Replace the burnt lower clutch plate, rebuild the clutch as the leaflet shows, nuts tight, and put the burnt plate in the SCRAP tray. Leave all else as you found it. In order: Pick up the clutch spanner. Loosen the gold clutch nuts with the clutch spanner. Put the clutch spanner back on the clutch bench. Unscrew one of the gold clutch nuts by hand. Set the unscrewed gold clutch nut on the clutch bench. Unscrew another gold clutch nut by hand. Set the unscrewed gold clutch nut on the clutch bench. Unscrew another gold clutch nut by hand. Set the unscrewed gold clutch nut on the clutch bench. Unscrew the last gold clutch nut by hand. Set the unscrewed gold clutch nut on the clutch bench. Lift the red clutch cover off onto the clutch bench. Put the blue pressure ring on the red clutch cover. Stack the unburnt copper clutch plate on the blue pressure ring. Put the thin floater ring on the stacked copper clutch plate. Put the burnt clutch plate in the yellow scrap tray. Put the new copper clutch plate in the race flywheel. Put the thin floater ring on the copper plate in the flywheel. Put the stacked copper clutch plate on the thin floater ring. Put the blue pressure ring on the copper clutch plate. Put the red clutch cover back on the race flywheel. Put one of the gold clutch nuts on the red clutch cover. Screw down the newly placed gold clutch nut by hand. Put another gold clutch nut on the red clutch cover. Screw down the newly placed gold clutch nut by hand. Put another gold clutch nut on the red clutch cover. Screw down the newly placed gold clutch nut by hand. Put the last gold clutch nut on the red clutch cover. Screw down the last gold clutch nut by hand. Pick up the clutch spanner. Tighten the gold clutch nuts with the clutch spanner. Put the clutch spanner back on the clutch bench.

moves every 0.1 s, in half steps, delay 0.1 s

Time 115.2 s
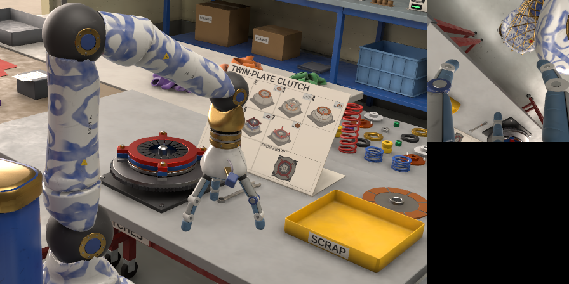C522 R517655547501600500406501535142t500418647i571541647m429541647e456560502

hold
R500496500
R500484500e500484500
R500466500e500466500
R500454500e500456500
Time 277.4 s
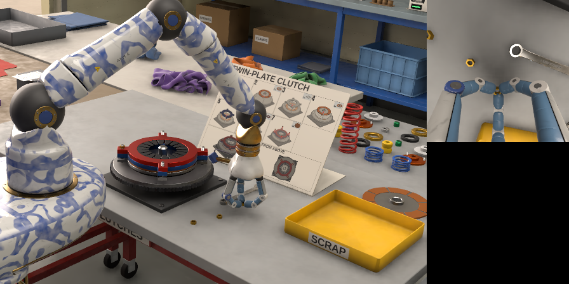C522 R533699640499600500580501560008t500487631i510505632m490507631e480578621

Rt500504498i493498496m506496496
hold
hold
R500500500m506495496
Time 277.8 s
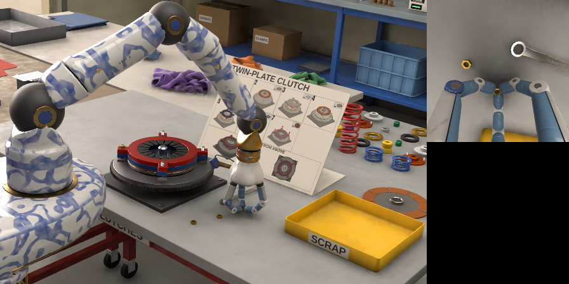C522 R533702640499600500580501560008t500487632i510505632m490507631e482579622

R500504500
R500508500
R500510500
R500510500
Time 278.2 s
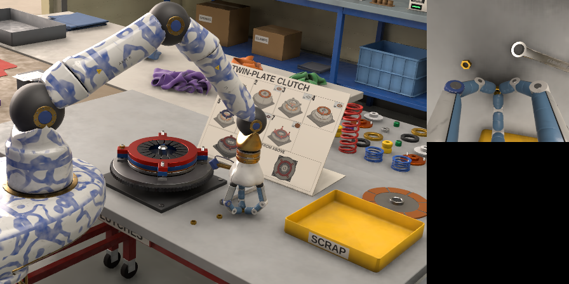C522 R533703640499600500580500560008t500487632i510506632m490507632e482580622

R500510500
R500510500
R500498500t501505496i492497495m508495494
Ri493497496
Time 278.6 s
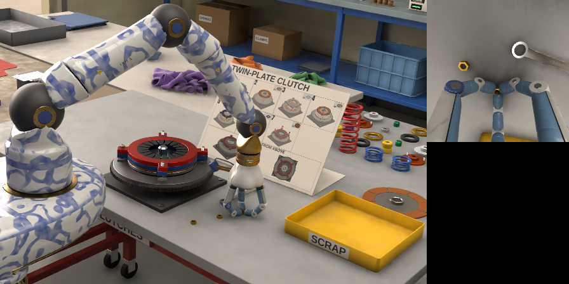C522 R533704640500600500580500560008t500487632i510505632m490506631e482581622

R500500500
R499500498i492497495
hold
hold
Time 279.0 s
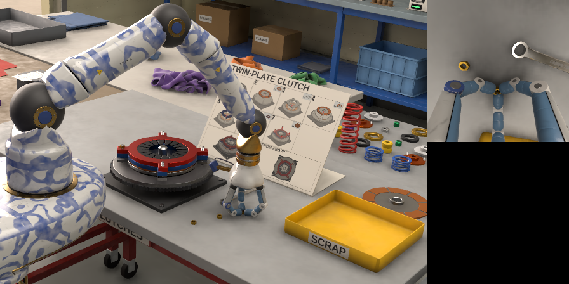C522 R533704640499600500580500560008t500487631i510505632m490507631e482581622

Rt500503498i495498497m505497497
Rt500501500i499500500m501499500
Rt500499500i501500500m499500500
Rt500498500i501501500m499501500
Rt500498499i502501499m498501499
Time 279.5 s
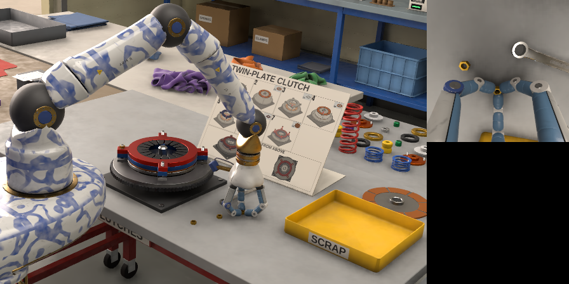C522 R533704640499600500580500560011t500486632i511506632m489507632e482581622

Rt500498500i502502500
Rt500495500i507504500m495503500
Rt500496501i506504501m495502501
Rt500497501
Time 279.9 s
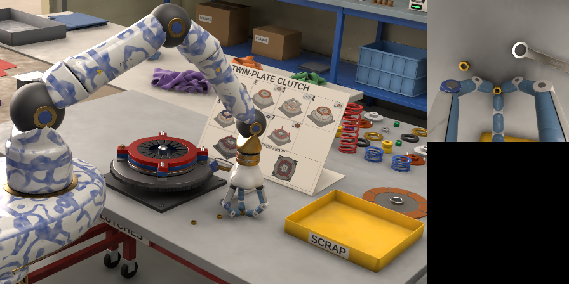C522 R533704640499600500580500560019t500482631i515508632m485509632e482581622

hold
Rm498501501
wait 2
R498484501
R493466504500504500500
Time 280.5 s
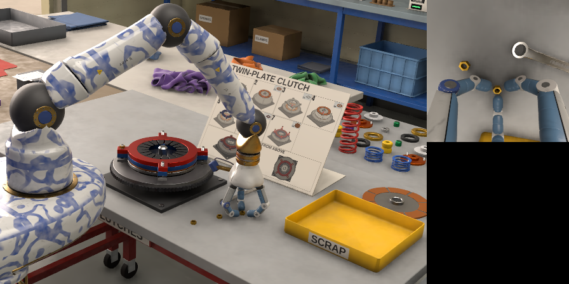C522 R533704640499600500580500560024t500480632i518510632m482510632e482581622

R474446510500520500500
R456436520500538500500
R440430526500552500500
R431430531498558501500
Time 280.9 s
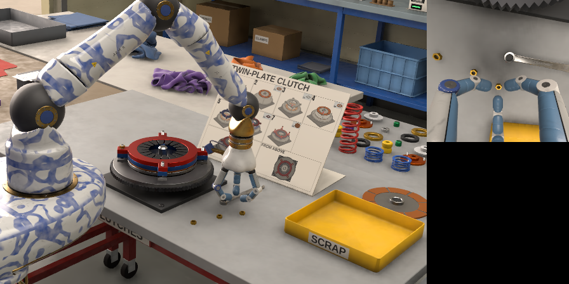C522 R527692643500600501590500544025t500480632i518510633m482511633e476572623

R427430532498560501500
R424432535498562501500
R420442536498564501500
R414454536498568501500
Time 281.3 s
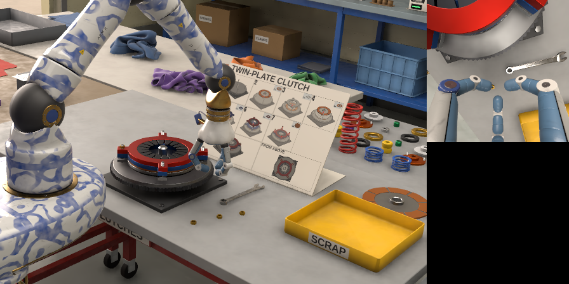C522 R511678650501600501600499501025t500480632i518510633m482511633e459560626

R410468540498576501500
R407478542498580501500
R402490543498582501500
R404496542498582501500
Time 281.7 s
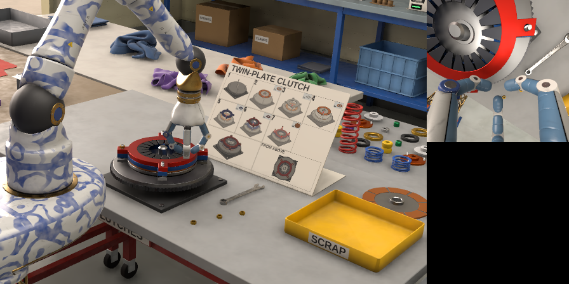C522 R492672659501600501585500448025t500480632i518510633m482511633e442553629

R404498542498580501500
R404498542498580501500
R404498542498580501500
R404498542498580501500
